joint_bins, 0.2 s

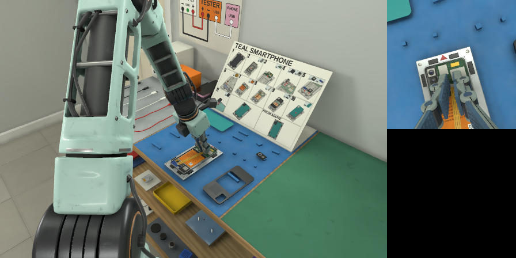R joints -14 40 -12 111 -25 15 -118, 572 -20 38, 30 -21 -93, -53 -85 1, 9. Torso joints 405. Base. Camera -120 -171 647, 77 21 -60, 26 -96 0

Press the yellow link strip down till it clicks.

128 128 128 128 128 128 128 13 128 128 128 128
